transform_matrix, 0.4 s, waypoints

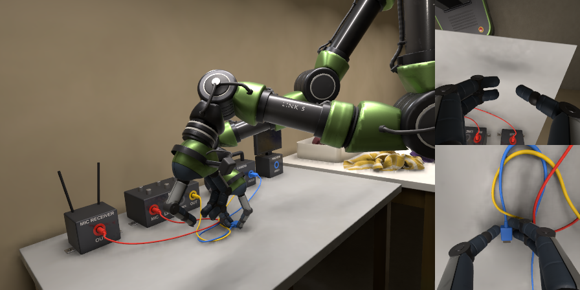R 469 51 16, 1 0 -100, 99 -13 1, 16, tips 0 -21 145, 12 9 146, -12 16 146. L 401 331 152, 0 0 -100, 34 94 0, 24, tips 0 21 130, 12 -20 130, -12 -20 131. Base. Camera 127 771 385, 45 -87 -18, -89 -45 -7
right matrix: 0.129 0.992 0.005 0.469 0.992 -0.129 0.000 0.051 0.001 0.005 -1.000 0.016; gripper: 0.016; thumb: 0.000 -0.021 0.145; index: 0.012 0.009 0.146; middle: -0.012 0.016 0.146
left matrix: -0.941 0.339 -0.001 0.401 0.339 0.941 -0.001 0.331 0.000 -0.001 -1.000 0.152; gripper: 0.024; thumb: 0.000 0.021 0.130; index: 0.012 -0.020 0.130; middle: -0.012 -0.020 0.131
base: 0.000 0.000 0.000

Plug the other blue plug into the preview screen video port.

right matrix: 0.129 0.992 0.003 0.467 0.992 -0.129 -0.002 0.050 -0.001 0.003 -1.000 0.013; gripper: 0.001; thumb: 0.000 -0.010 0.141; index: 0.012 0.000 0.143; middle: -0.012 0.007 0.143
left matrix: -0.941 0.339 -0.001 0.401 0.339 0.941 -0.001 0.331 0.001 -0.002 -1.000 0.152; index: 0.012 -0.019 0.130
